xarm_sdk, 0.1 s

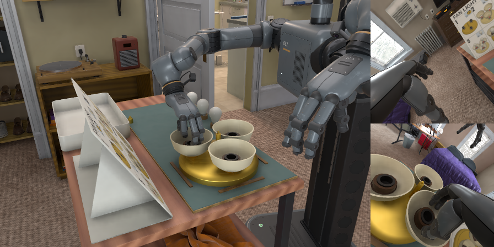R 516 180 94, -2 5 -100, -34 94 6, 52, tips 16 12 124, 27 81 125, 6 81 124, -13 40 66. L 352 571 277, 0 0 -100, -94 -35 0, 96, tips 17 13 122, 29 -106 123, 6 -107 125, -18 -107 121. Camera 630 1012 518, -11 -90 -41, -99 13 -3
right.set_servo_cartesian([516.4, 179.5, 94.0, 176.8, -0.1, -160.3])
right.set_gripper_position(458)
right.move_thumb(16.4, 12.3, 123.7)
right.move_index(26.6, 80.5, 124.6)
right.move_middle(5.6, 80.7, 124.5)
right.move_ring(-13.1, 39.8, 66.2)
left.set_servo_cartesian([351.8, 570.7, 277.4, 179.7, -0.1, -69.3])
left.set_gripper_position(850)
left.move_thumb(16.9, 12.7, 122.0)
left.move_index(29.1, -106.0, 123.5)
left.move_middle(5.6, -106.9, 124.6)
left.move_ring(-18.0, -107.0, 121.0)

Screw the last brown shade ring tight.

right.set_servo_cartesian([515.2, 180.6, 91.8, 177.0, 0.4, -137.8])
right.set_gripper_position(457)
right.move_thumb(16.3, 12.6, 123.7)
right.move_index(26.3, 80.1, 124.6)
right.move_middle(5.6, 80.8, 124.5)
right.move_ring(-13.3, 40.0, 65.8)
left.set_servo_cartesian([351.4, 571.7, 277.0, 179.7, -0.1, -69.3])
